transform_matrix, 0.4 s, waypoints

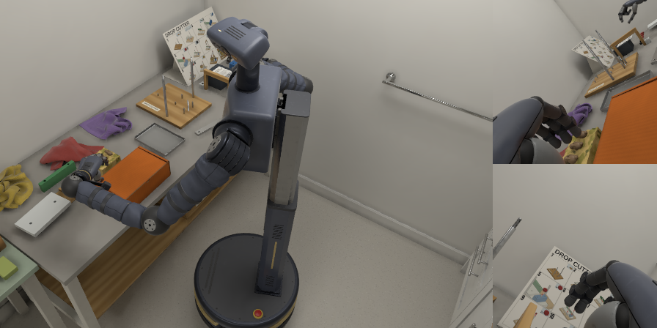R 220 -735 185, 72 -22 -66, 61 -25 75, 24, tips 15 27 124, 24 66 125, 6 66 125, -10 40 66, -22 39 60. L 578 69 153, 3 -50 -86, -4 86 -50, 44, tips 15 -17 125, 21 -76 125, 4 -76 125, -13 -77 122, -27 -79 109. Base. Camera -74 1093 1312, 7 -71 -70, -99 -14 4
right matrix: 0.329 0.612 0.719 0.220 0.943 -0.251 -0.218 -0.735 0.048 0.750 -0.660 0.185; gripper: 0.024; thumb: 0.015 0.027 0.124; index: 0.024 0.066 0.125; middle: 0.006 0.066 0.125; ring: -0.010 0.040 0.066; little: -0.022 0.039 0.060
left matrix: -0.999 -0.040 0.035 0.578 -0.052 0.863 -0.502 0.069 -0.010 -0.503 -0.864 0.153; gripper: 0.044; thumb: 0.015 -0.017 0.125; index: 0.021 -0.076 0.125; middle: 0.004 -0.076 0.125; ring: -0.013 -0.077 0.122; little: -0.027 -0.079 0.109
base: 0.000 0.000 0.000

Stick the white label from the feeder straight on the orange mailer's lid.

right matrix: 0.420 0.656 0.627 0.189 0.908 -0.301 -0.293 -0.778 -0.003 0.692 -0.722 0.144; little: -0.021 0.039 0.060
left matrix: -0.999 -0.041 0.034 0.578 -0.052 0.864 -0.501 0.069 -0.009 -0.503 -0.865 0.152; index: 0.021 -0.077 0.125; little: -0.028 -0.079 0.110
